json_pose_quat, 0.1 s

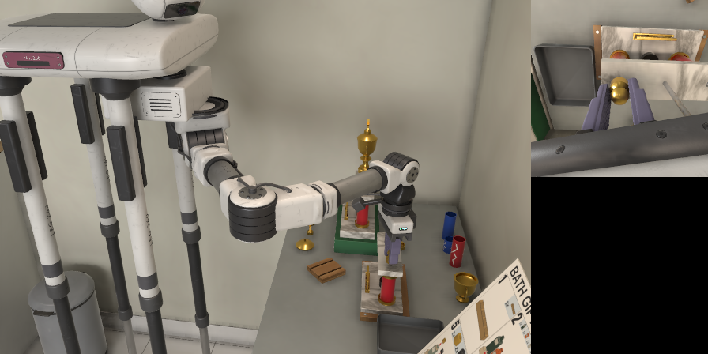R 706 -71 163, 0 0 -100, -27 96 0, 24. Base. Camera 625 -1096 856, -19 88 -44, 98 20 -3
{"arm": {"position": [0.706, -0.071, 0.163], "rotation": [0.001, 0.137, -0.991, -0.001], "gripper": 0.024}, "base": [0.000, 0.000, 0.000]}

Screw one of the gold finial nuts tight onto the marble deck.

{"arm": {"position": [0.706, -0.071, 0.156], "gripper": 0.000}}
